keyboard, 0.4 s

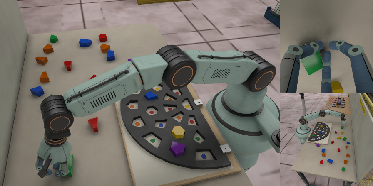R -256 714 390, -21 97 -10, -80 -11 59, 14, tips 0 -15 147, 13 7 147, -13 8 146. Base. Camera 742, 2 69 73, 100 -2 0

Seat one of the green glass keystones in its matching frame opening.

> d20 w9 i2 l5 x1
